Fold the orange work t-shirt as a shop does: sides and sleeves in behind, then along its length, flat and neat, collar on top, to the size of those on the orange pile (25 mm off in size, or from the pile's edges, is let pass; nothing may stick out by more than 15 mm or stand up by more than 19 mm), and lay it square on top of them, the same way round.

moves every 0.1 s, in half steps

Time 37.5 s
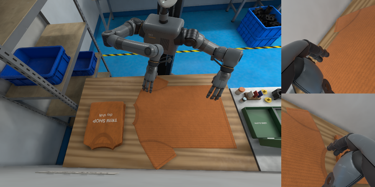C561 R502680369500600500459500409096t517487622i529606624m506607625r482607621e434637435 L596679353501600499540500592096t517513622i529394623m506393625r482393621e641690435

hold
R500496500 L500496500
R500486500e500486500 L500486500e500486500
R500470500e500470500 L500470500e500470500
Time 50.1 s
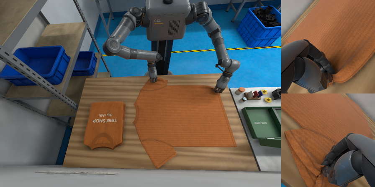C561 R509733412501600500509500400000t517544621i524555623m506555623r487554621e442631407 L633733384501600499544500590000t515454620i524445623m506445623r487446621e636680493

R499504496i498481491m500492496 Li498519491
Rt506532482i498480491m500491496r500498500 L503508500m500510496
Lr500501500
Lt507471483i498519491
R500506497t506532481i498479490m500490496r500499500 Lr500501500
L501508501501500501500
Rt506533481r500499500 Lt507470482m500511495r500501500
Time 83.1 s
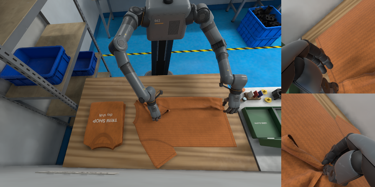C561 R508730328500600500530500405000t517547620i525559625m506557624r487554621e454626401 L633721338500600500501500600030t517477624i526430624m506430624r485430621e634681452

R502498490t500479504i501507500m500510501r499509500 L499502514t500496499
R500492492t500484504i500503500m500505501r500503500 L498502515t500501500i500501500m500501500r500502500
R499482496500504500500t500488501i501507500m500506500r499506500 L499504517t500497500i500501500
R494470500500510500500m500504500r499506500 L499502517t500501500m500501500
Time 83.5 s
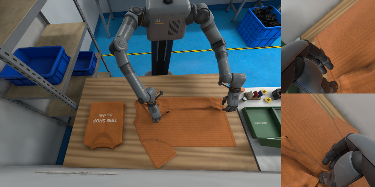C561 R509728326500600500529500404020t517528624i525564624m506564625r486563621e454626401 L633721342500600500501500600025t517473623i525432624m506432624r485432621e635682455

R485458511500514500500e494452503 L499502520t500496500i500502500m500501500r500501500
R475452526501516501500t500500499i500501500m500501500r500502500e484440509 L499502520t500500501i500501500m500502500r500501500
R456458546501518501500t500501500 L499502520t500496500i500502500m500501500r500501500
R436470564500518500500t500502500i500499500m500498500r500498500 L495502518t500501500i500501500m500501500r500501500
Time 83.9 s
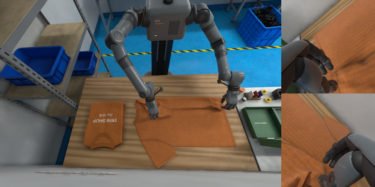C561 R503719332500600500517500401025t517526623i525567624m506568625r486568621e450614403 L633722346500600500501500600022t517471624i525433624m506433624r486433621e635683460

R426482576501518499500t500504500m500499500r500494500 L494502517m500501500r500501500
R424492580503518500500t500502500m500498500r500498500 L496502517t500501500i500499500m500499500r500501500
R432502576501518501500t500503500i500499500 L498502515500502500500i500501500m500501500r500501500
R442508570501516501500t501509498i500495499m500496499 L499504514t500501500i500499500m500499500r500501500
